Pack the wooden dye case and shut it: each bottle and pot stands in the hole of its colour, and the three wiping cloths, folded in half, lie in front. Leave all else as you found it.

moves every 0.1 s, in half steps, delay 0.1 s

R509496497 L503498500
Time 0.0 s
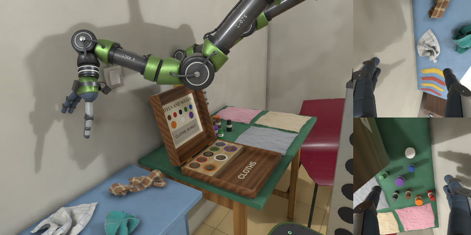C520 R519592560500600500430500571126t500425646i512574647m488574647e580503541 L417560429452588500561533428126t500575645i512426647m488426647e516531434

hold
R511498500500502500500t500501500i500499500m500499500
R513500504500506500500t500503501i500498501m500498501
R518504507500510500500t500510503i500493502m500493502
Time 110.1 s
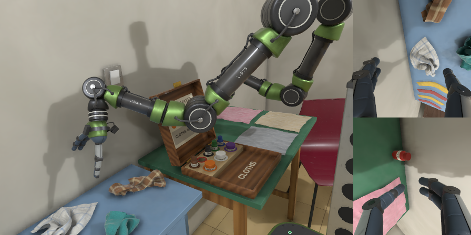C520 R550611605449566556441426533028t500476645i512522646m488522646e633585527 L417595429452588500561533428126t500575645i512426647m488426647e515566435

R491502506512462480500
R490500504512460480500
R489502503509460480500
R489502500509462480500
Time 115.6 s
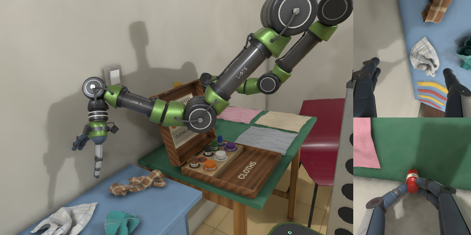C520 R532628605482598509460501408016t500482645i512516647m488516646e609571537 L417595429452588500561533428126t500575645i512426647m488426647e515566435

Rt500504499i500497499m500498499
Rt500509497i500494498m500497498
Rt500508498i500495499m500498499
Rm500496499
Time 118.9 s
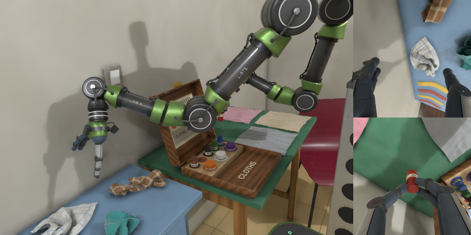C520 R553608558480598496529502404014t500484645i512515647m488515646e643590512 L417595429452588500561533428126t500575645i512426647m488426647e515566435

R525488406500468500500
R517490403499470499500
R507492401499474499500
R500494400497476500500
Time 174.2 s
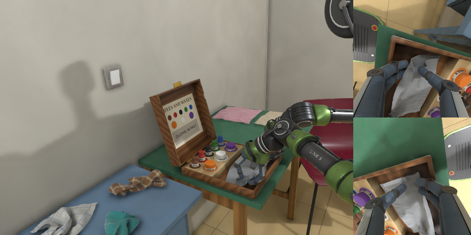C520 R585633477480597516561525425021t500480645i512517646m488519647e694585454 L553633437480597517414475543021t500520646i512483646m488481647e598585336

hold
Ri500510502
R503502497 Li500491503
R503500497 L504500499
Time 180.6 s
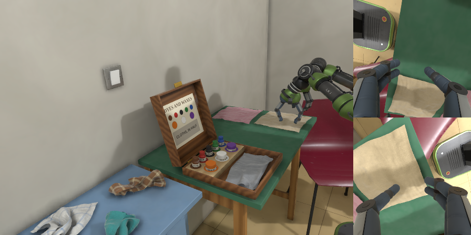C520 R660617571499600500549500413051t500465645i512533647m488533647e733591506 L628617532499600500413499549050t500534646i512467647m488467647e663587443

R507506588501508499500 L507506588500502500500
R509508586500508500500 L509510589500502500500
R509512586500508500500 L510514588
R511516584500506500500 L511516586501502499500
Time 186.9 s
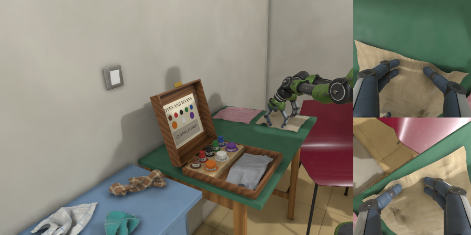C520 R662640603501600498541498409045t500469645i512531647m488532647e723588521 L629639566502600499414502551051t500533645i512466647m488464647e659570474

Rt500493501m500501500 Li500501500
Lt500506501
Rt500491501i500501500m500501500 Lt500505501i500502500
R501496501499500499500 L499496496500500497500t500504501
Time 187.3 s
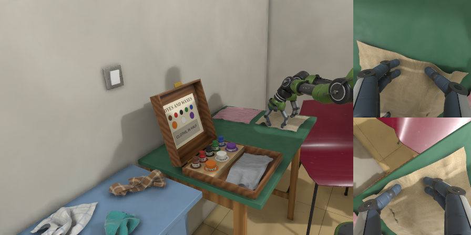C520 R662640603501600498541498409047t500468646i512531647m488533647e723588521 L629639566501600499414502551050t500535646i512467647m488469646e659570474

R501490501494500497500t500490500i500502500 L497490497497500494500t500507500i500498499m500497500
R497488506t500490500i500503500m500502500 L493490501i500498499
R490488510496502499500m500501500 L484490507
R489494508t500502500 L487496507t500497500
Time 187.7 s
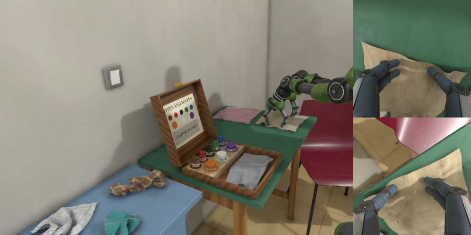C520 R661638604502600496541495409059t500458646i512533647m488534647e722587523 L628638567504600497414505551058t500541646i512466646m488467646e658569475

R493498504t500506500 L491498503t500494499
R497502500t500507500 L499506499i500501500
R501506499 L500508497
R501510499 L501510499t500499500
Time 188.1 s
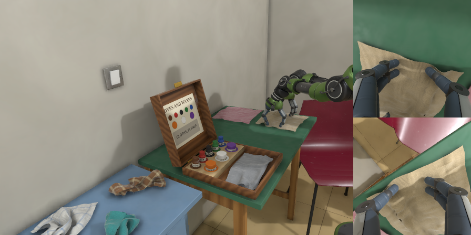C520 R660639605502600495541495409053t500464646i512534647m488534647e721586524 L627639567504600497414505551053t500536645i512466646m488466646e657568476

R501510499 L500510497
R500510497 L501510499
R501512496 L503512497t500500501
L503512497
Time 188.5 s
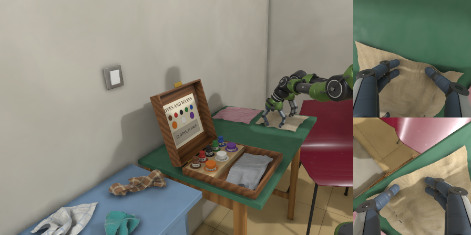C520 R660639605501600497541496409052t500465645i512534647m488534647e721586524 L626639568503600498414503551051t500535645i512466646m488466646e657568476

R501512496t500502500i500498500m500498500 Lt500499501i500501500m500501500
Rt500504500i500497500m500497500 Lt500497500i500503500m500503500
Rt500501500i500499500m500499500 Lt500500501i500501500m500501500
Rt500502500i500498500m500498499 Lt500498500i500502500m500501500
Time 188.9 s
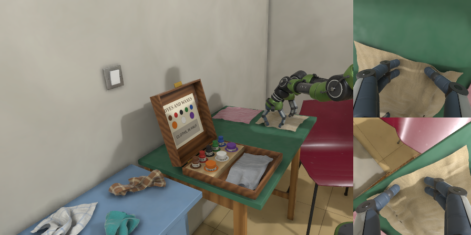C520 R660639606501600497541497409049t500466645i512532647m488533647e721586524 L626639568502600499414503551049t500534645i512468646m488468646e657568476

Rt500510498i500493498m500492498 Lt500490499i500507499m500507499
Rt500503501i500498500m500497500 L504512496t500500501i500501500m500501500
Rt500508499i500495499m500495499 Lt500491499i500506499m500506499
Rt500499501i500502501m500502501 Lt500498500i500501500m500501500
Rt500506500i500496500m500496500 Lt500491499i500507499m500507499
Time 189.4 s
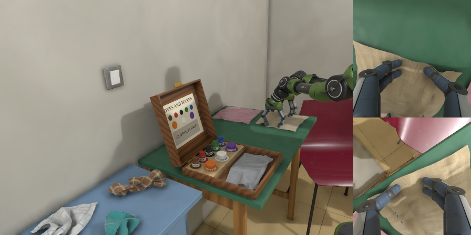C520 R660639606501600497541497409043t500467645i512528646m488528646e721587524 L626639568502600499414503551043t500532645i512472646m488472646e657568476

Rt500499501i500501501m500501501 Lt500499501i500500501m500500501
Rt500506499i500496499m500496499 Lt500491499i500505500m500505500
Rt500499500i500501500m500501500 Lt500498500i500500501m500500501
Rt500507499i500495499m500495499 Lt500489498i500507498m500507498
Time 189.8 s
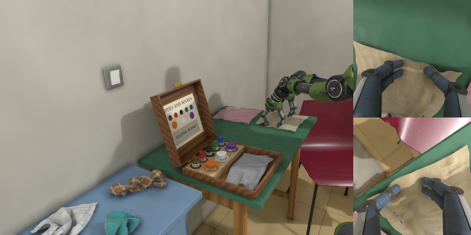C520 R660639606501600497541497409042t500467645i512526646m488526646e721587524 L626639568502600499414503551039t500532645i512476646m488476646e657568476

Rt500516497i500490498m500489498 Lt500497501i500496501m500496501
Rt500523494i500484496m500484496 Lt500496501
Rt500503501i500505501m500505501 Li500494501m500494501
Lt500496501
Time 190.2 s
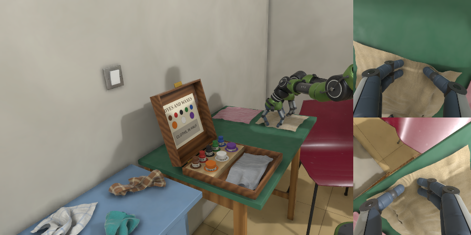C520 R660640606502600497541496409018t500480642i512516644m488516644e721587524 L626639568502600499414503551041t500532645i512473647m488473647e657568476

Rt500489505
Rt500488504i500507501m500507501 Lt500495501
Rt500488504i500504501 Lt500494500
Ri500500501m500499500 Lt500496500i500502500m500501500
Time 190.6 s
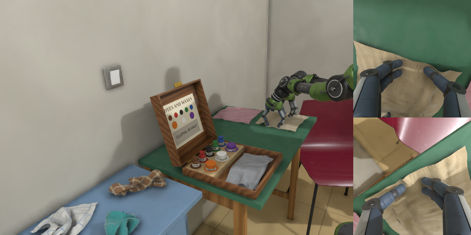C520 R661640605502600496541496409034t500477644i512528647m488528646e721587524 L626639568502600499414502551043t500532646i512472647m488472647e657568476

Rt500488503i500498500 Lt500494499i500503500m500503500
Rt500487503 Lt500498499i500501500m500501500
Rt500486503 Lt500492498i500504499m500504499
Rt500485503 Lt500484496i500509498m500509498
Rt500484503 Lt500476493i500515496m500515496
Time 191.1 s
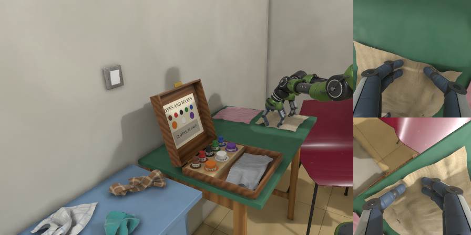C520 R661640605502600496541496409032t500477644i512526647m488526646e721587524 L626639568502600499414502551040t500532645i512475646m488475646e657568477

Rt500483503 Lt500501501i500497501m500498501
Rt500482504 Lt500504503i500493502
Rt500481504 Lt500511504i500489502
Rt500481503 Lt500511504i500491502m500494501
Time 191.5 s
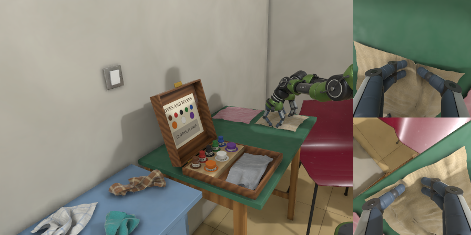C520 R661639605502600496541496409033t500476645i512526646m488526646e721587524 L627640567503600498414504551025t500520643i512478646m488478646e657568477

Rt500488502i500499500m500499500 Li500496501m500499500
Rt500500501i500498500m500498500 Lt500510504i500498501
Rt500500501i500499500m500499500 Lt500507503
Rt500501500i500499500m500499500 Lt500503502i500501500m500501500
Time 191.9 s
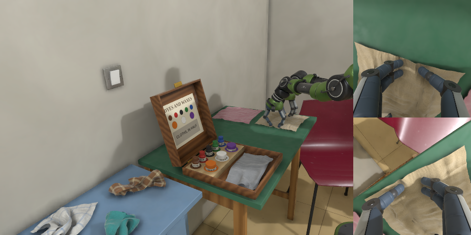C520 R661639605502600497541496409032t500477645i512525646m488525646e721586524 L627639567503600498414504551029t500520644i512473647m488475646e657568477

Rt500508497i500493498m500493498 Lt500494498i500509498m500508498
Rt500499500i500499500m500500501 Lt500486495i500516496m500514496
Rt500506499i500496499m500496499 Lt500484494i500518495m500516496
Rt500496502i500498501m500498501 Lt500485494i500515495m500512496
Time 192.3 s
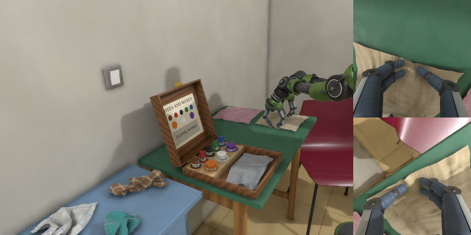C520 R660640606502600497541496409024t500480644i512522646m488522646e721586524 L626640568503600498414504551014t500513642i512480645m488484644e657567477

Rt500503500i500496500m500495499 Lt500492497i500513497m500507498
Rt500512496i500490497m500490497 Lt500500502i500506500m500501501
R503508494t500519493i500485495m500486495 Lt500504504i500501502m500499502
Rt500519493m500487496 Lt500505504i500500502m500498502
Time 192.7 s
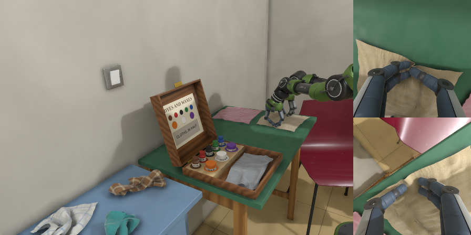C520 R660640606502600497541496409014t500484643i512516645m488516645e721587524 L627640568504600497414505551000t500504639i512488643m488490643e657567477

Ri500491497m500491497 Lt500507504i500498502m500496502
Rt500503501i500495500m500496500 Lt500510503i500496502m500494502
Rt500497503i500499501m500500501 Lt500512503i500494502m500493502
Rt500495504i500501502m500502502 Lt500513503i500493502m500493502
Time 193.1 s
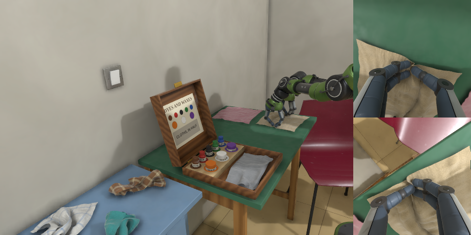C520 R661641605502600496541495409000t500497639i512509643m488508643e721586524 L627640568504600498414504551004t500509642i512488645m488488645e657567477

Rt500495504i500502502m500503502 Lt500513504i500493502m500493502
Rt500496503 Lt500506503i500497502m500497502
Rt500494503i500503502m500504502 Lt500498500i500503499m500503499
Rt500491503i500506502m500506502 Lt500490497i500510497m500510497
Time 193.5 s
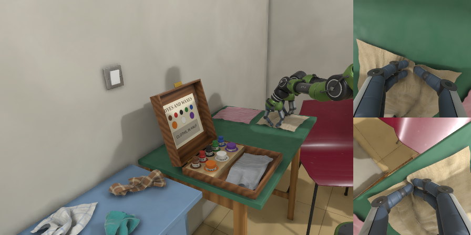C520 R660640605502600496541495409000t500494642i512509644m488509644e721586524 L627640568504600498414504551012t500513643i512484646m488484646e657567477

Rt500489503i500507502m500507502 Lt500486494i500513495m500513495
Rt500488503i500507502 Lt500489496i500509497m500509497
Rt500488503i500507502m500506502 Lt500496499i500504499m500503499
Rt500492504i500504502m500503502 Lt500500501i500502501m500501501
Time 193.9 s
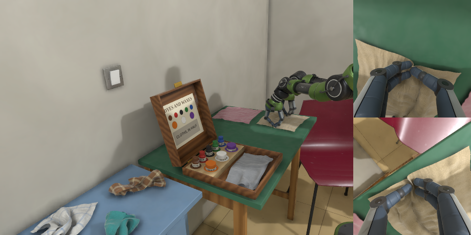C520 R660640605502600496541495409006t500490643i512513645m488513645e721586524 L627640568504600498414504551000t500505641i512491643m488492643e657567477

Rt500498503i500498502m500498502 Lt500494498i500507499m500506499
Rt500500502m500497501 Lt500490495i500510496m500509496
Rt500501501i500496500m500496500 Lt500489495i500511496m500510496
Rt500503501i500494500m500494500 Lt500489495
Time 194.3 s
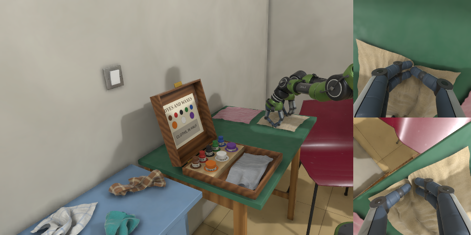C520 R660640605502600496541495409007t500489645i512513647m488513647e721586524 L627640568504600498414504551000t500505641i512492644m488493644e657567477

Ri500498500m500494500
Rt500504501m500494500 Lt500489495i500511496
Rt500499500i500498499m500494500 Lm500510496
Rm500494500
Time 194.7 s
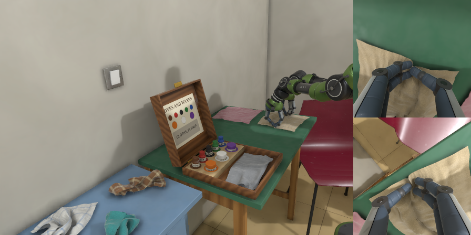C520 R660639606502600496541496409002t500491646i512514648m488507647e721586525 L627640568504600498414505551000t500504641i512492644m488493644e657567477

Rt500501500i500497499m500495499 Lt500489494
Rt500510496i500491497m500493496
Rt500518492i500486494m500488493
Rt500522488i500484492m500485491
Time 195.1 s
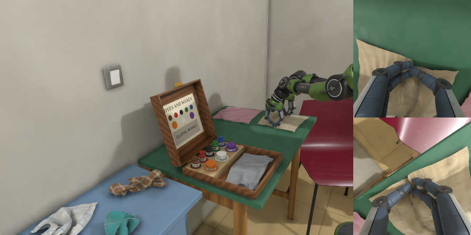C520 R660640606501600496541496409000t500492645i512508646m488503646e721586525 L627640568504600498414505551000t500504641i512492644m488493644e657567477

Rt500519490i500488494 Li500512495
hold
Rm500486493
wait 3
R501504496 L499502496
R501500496 L499500496
R501496496501500499500 L500494497501500501500
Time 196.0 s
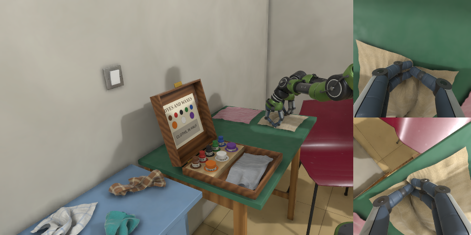C520 R660640606502600496541496409000t500494644i512506645m488503645e721586524 L627640568504600498414505551000t500504641i512492644m488493644e657568477

R503490494503500500500 L500490497
R502484493504500501500 L501484496503500503500
R500480494 L501482496503500503500
R499480496504500501500 L503482497503500503500m500510496
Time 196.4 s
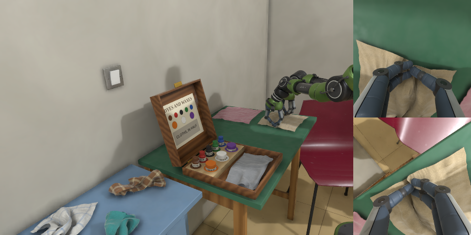C520 R660639605502600497541497409000t500495644i512506645m488503645e722587523 L627639568503600498414503551000t500504641i512493644m488493644e658569475

R500482497 L501482499501500504500
R500484497504500501500 L501482499t500488494
R500484497 L500484497501500504500
R499484496 L500486497
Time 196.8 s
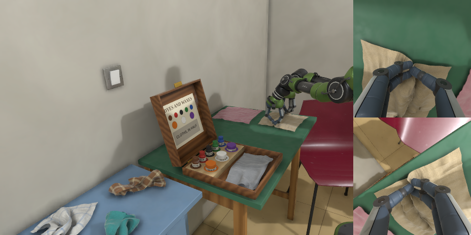C520 R660636605501600499541499409000t500495643i512506645m488503645e722587522 L627636568501600499414501551000t500504641i512493644m488494644e658570474

R499488496501500501500 L500488497
R500492497 Lm500511495
hold
hold
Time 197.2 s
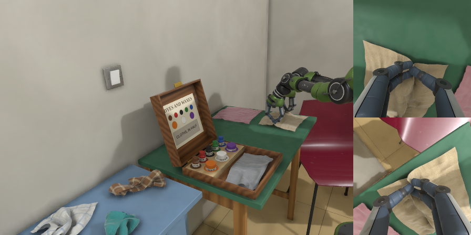C520 R660634605500600500541500409000t500495643i512506645m488503645e722587522 L627634568500600500414500551000t500504642i512493644m488494644e659570474

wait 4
R500496497 L500496497
R500492497 L500492497
R500488497 L501488496
R501482496 L501482496
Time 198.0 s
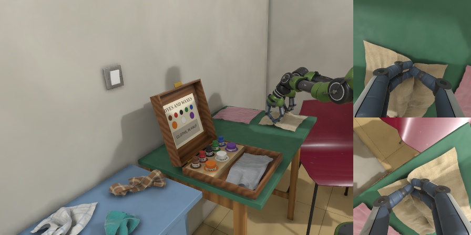C520 R660633605500600500541500409000t500495643i512506645m488503645e722587522 L627634568500600500414500551000t500504642i512493644m488494644e659570474

R500476494 L501476496
R500470494500502500500 L501470496
R499464496 L500466494
R499462496500504500500 L502462493
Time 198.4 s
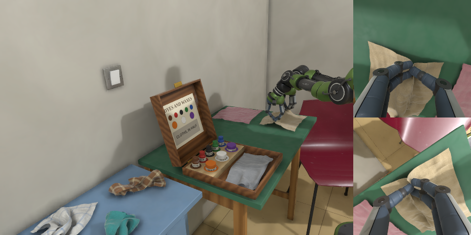C520 R660630604500600500540500408000t500495643i512506645m488503645e722587522 L627630567500600500414500551000t500504642i512493644m488494644e659571473

R500460494 L502460493
R500460494 L502460493
R499460493501502499500 L500460492
R499460493 L500460492
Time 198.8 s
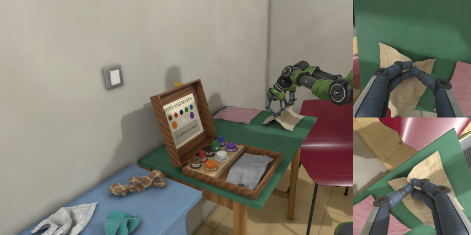C520 R660623604500600500539500408000t500495643i512506645m488503645e721587523 L627623567500600500414500551000t500504642i512493644m488494644e659571473

R499460490 L499460490
R499460490500502500500 L499462490
R497460489 L499462487
R496460487 L497462486
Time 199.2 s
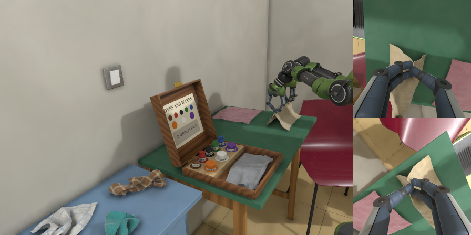C520 R660617603500600501538500407000t500495643i512506645m488503645e720586524 L627617565500600500414500551000t500504642i512493644m488494644e659572472

R495462486 L496462484
R495464483 L496462482
R495466480 L496464479
R493466476 L495466474
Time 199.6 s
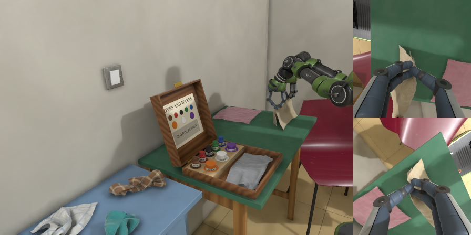C520 R659611601500600500538500407000t500495643i512506645m488503645e719586524 L626610563500600500414500551000t500504642i512493644m488494644e659572471

R492468472 L493470470
R492470469500498500500 L493472467
R491474464 L492474463500498500500
R489476460 L492476460
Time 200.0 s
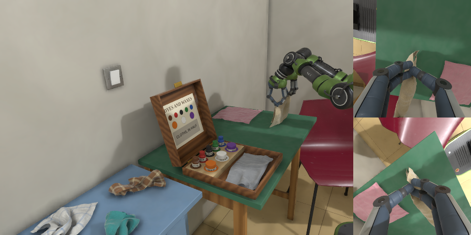C520 R657605596500600501538500407000t500495643i512506645m488503645e718586523 L625606559500600500414500551000t500504642i512493644m488494644e658574468

R488478456500498500500 L491478453
R488480453 L489480452
R487482449500498500500 L488482447
R487482446500498500500 L488484445
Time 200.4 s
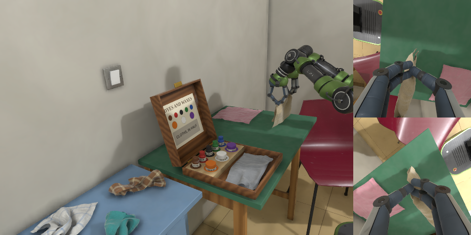C520 R655602589500600501539500408000t500495643i512506645m488503645e718587520 L624602551500600500414500550000t500504642i512493644m488494644e658577463

R487484443 L490486443500498500500
R488488442500496500500 L488488442
R488490442 L490490440
R490492440497496500500 L490490440
